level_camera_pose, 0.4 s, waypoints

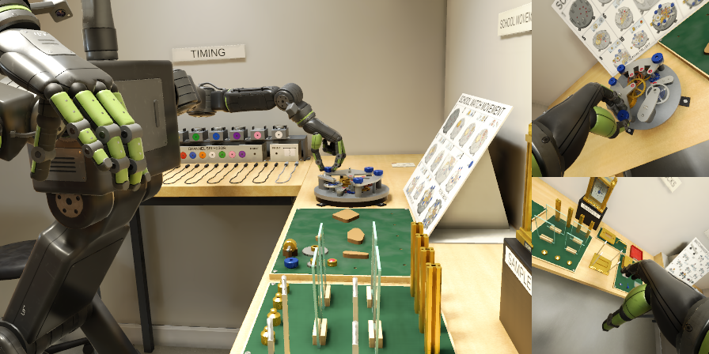R -179 89 473, 0 100 0, 93 0 -36, 96, tips 15 -12 123, 21 106 124, 4 106 125, -13 107 122, -28 104 102. L 159 277 1361, 0 100 0, -99 0 15, 16, tips 15 -32 124, 24 -63 126, 6 -63 125, -10 -41 57, -21 -40 52. Base. Camera 344, -1 21 98, 100 5 0
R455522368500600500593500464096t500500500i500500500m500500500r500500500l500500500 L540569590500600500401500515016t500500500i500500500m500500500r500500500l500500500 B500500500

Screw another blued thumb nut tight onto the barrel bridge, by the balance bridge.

L540569590500600500431500572001t500488496i499506498m500505498r499498499l500499499
